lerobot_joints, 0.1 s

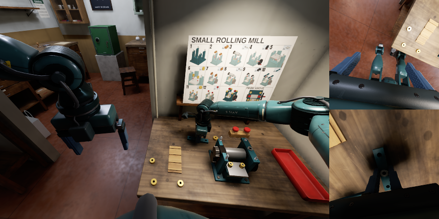R joints 83 39 -108 81 -92 67 -28, 515 -238 20, 0 0 -100, 94 -33 0, 21. L joints 143 34 -127 126 -54 66 -110, 331 130 270, -1 0 -100, 0 -100 0, 110. Torso joints 428. Base. Camera 116 -11 549, 78 -9 -61, -12 -99 0
{"right_j1.pos": 82.8, "right_j2.pos": 39.4, "right_j3.pos": -107.7, "right_j4.pos": 81.1, "right_j5.pos": -92.4, "right_j6.pos": 67.3, "right_j7.pos": -27.6, "right_grip.pos": 19, "left_j1.pos": 142.9, "left_j2.pos": 33.7, "left_j3.pos": -127.5, "left_j4.pos": 126.0, "left_j5.pos": -54.4, "left_j6.pos": 66.1, "left_j7.pos": -110.1, "left_grip.pos": 100, "t1.pos": 428.0, "forward.pos": 0.0, "left.pos": 0.0, "turn_left.pos": 0.0}

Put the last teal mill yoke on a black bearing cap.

{"right_j1.pos": 86.8, "right_j2.pos": 42.0, "right_j3.pos": -106.2, "right_j4.pos": 85.1, "right_j5.pos": -90.6, "right_j6.pos": 71.3, "right_j7.pos": -34.6, "right_grip.pos": 0, "left_j1.pos": 142.9, "left_j2.pos": 33.7, "left_j3.pos": -127.5, "left_j4.pos": 126.1, "left_j5.pos": -54.5, "left_j6.pos": 66.1, "left_j7.pos": -110.0, "left_grip.pos": 100, "t1.pos": 428.2, "forward.pos": 0.0, "left.pos": 0.0, "turn_left.pos": 0.0}
